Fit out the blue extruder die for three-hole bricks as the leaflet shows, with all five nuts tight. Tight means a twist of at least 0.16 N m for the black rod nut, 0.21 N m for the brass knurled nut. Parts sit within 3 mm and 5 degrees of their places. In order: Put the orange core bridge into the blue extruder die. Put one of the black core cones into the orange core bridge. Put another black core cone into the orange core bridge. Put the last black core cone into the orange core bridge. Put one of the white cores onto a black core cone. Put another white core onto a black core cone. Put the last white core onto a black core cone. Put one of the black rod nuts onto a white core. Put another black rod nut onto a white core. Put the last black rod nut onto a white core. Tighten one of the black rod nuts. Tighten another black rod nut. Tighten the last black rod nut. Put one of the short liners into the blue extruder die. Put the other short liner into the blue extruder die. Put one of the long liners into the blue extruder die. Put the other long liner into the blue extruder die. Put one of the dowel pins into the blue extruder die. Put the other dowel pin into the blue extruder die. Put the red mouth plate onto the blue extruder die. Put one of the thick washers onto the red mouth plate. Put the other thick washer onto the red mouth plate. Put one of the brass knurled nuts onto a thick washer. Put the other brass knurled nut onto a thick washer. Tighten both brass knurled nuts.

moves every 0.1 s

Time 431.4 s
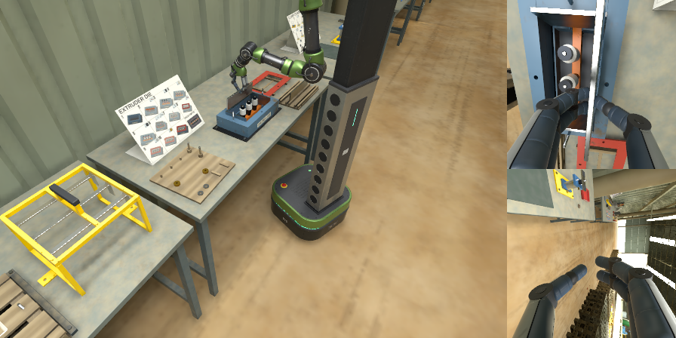C543 R701648776548534581518406529012t500485646i512514647m488514646e642660674 L484706637505600493417507555002t500510645i512491647m488492647e575657597

L502503501
L502502501
L501503500
L501503499501500500500
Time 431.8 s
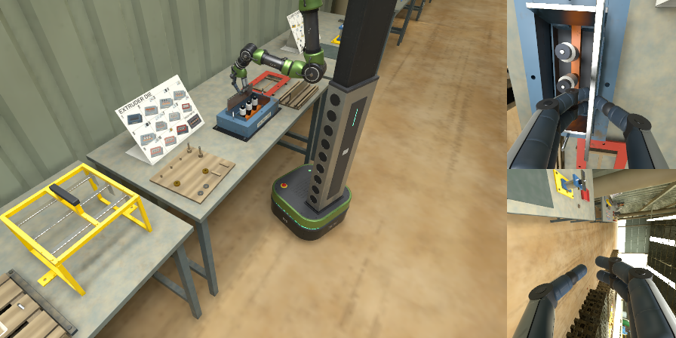C543 R701648776548534581518406529012t500485646i512514647m488514646e642660674 L484708638505600493417508555002t500510645i512491647m488492647e575657597

L500503498
L500503498502500499500t500477488i500522488
L500503498
L500503498
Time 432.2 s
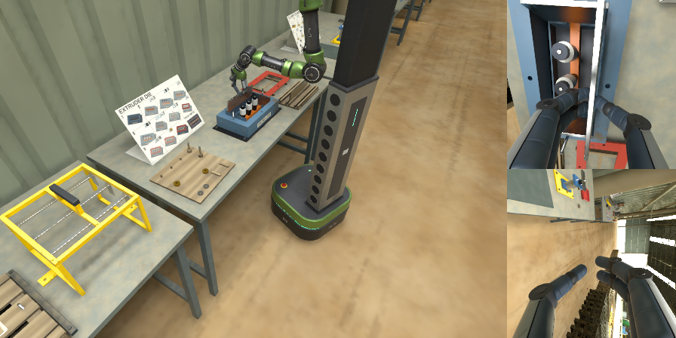C543 R701648776548534581518406529012t500485646i512514647m488514646e642660674 L484710637506600495417508555002t500510645i512491647m488492647e575657597

L500503498501500500500
L500503499
L500503499501500500500
L500503499501500500500
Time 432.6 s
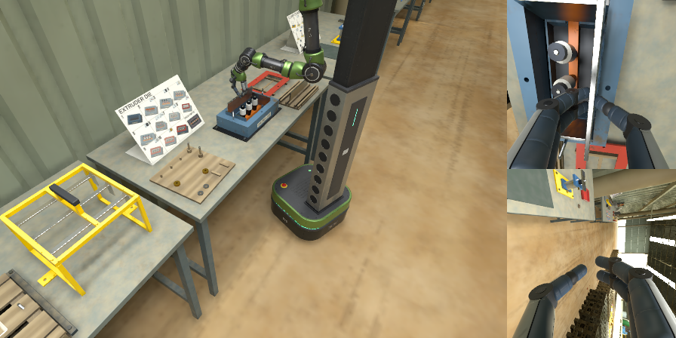C543 R701648776548534581518406529012t500485646i512514647m488514646e642660674 L484713637506600496417507555002t500510645i512491647m488492647e575657598

L500503500501500501500
L499503500
L499503500501500502500
L499502500
